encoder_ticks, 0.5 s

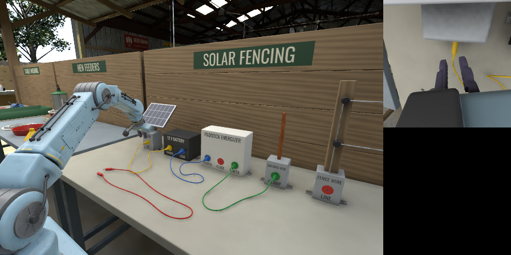R joints -31 55 -4 58 -7 48 -1, 718 365 103, 38 22 -90, 27 -96 -12, 21. Torso joints 499. Base. Camera 12 -487 427, 79 55 -25, 57 -82 0
1701,2671,2006,2706,1965,2596,2040,21,499,0,0,2048

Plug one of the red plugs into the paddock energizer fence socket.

1786,2590,2146,2832,1963,2573,1784,21,499,0,0,2048
